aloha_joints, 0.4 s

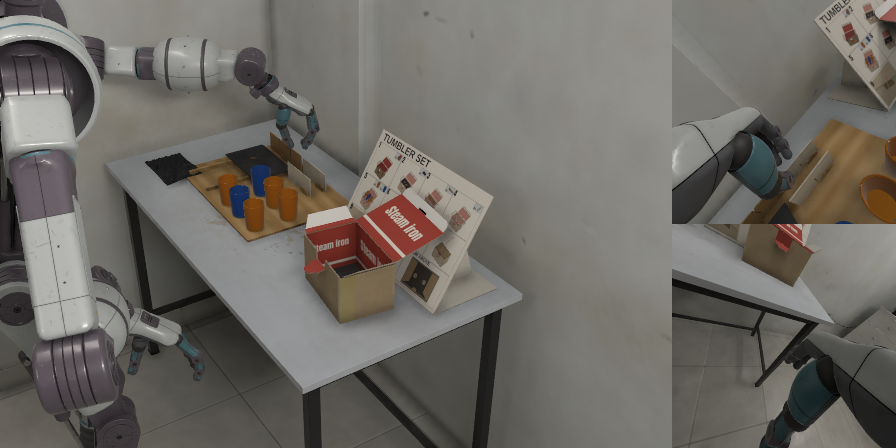R joints 2 53 -75 129 -31 -87 111, 172 -187 688, 0 1 -100, 91 -42 0, 119, tips 21 -14 152, 30 130 154, 6 130 155. L joints 41 55 -41 92 54 -51 12, 712 388 873, -1 -1 -100, -97 25 0, 19, tips 22 -39 153, 34 -78 154, 9 -77 154. Torso joints 555. Base. Camera -42 -1665 1926, 33 79 -52, 92 -40 -1
[0.721, 0.962, -0.708, 1.613, 0.942, -0.894, 0.215, 0.16, 0.022, -0.039, 0.153, 0.034, -0.078, 0.154, 0.009, -0.077, 0.154, 0.044, 0.924, -1.312, 2.251, -0.543, -1.517, 1.932, 1.00, 0.021, -0.014, 0.152, 0.030, 0.130, 0.154, 0.006, 0.130, 0.155, 0.555, 0.000, 0.000, 0.000]

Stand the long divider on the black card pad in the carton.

[0.690, 0.987, -0.645, 1.484, 0.877, -0.866, 0.346, 0.17, 0.022, -0.037, 0.153, 0.034, -0.079, 0.154, 0.009, -0.078, 0.154, 0.043, 0.924, -1.312, 2.250, -0.544, -1.517, 1.932, 1.00, 0.021, -0.014, 0.152, 0.030, 0.130, 0.154, 0.006, 0.130, 0.155, 0.555, 0.000, 0.000, 0.000]
